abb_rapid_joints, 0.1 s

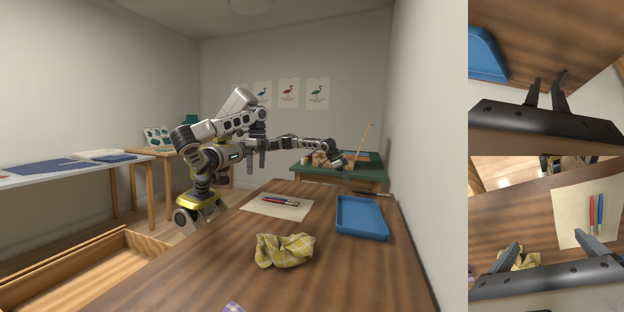R joints 140 58 -105 112 -55 106 -123, 336 -246 1002, 0 0 -100, 2 100 0, 110. L joints 102 34 -98 70 81 -66 38, 658 223 876, 52 -1 -86, 1 100 0, 22. Torso joints 239. Base. Camera 669 -1086 1203, -45 88 -17, 89 46 0
T_ROB_R: MoveAbsJ [139.5,57.7,-105.1,112.0,-55.4,105.5,-123.5], vmax, fine, tool0;
T_ROB_R: g_MoveTo 110.0;
T_ROB_L: MoveAbsJ [101.7,34.2,-98.2,69.5,81.1,-66.3,37.6], vmax, fine, tool0;
T_ROB_L: g_MoveTo 22.3;
Set_torso [239.0];
Set_base [0.0,0.0,0.0];

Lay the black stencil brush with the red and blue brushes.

T_ROB_L: MoveAbsJ [99.3,31.6,-96.9,60.2,81.9,-63.7,31.0], vmax, fine, tool0;
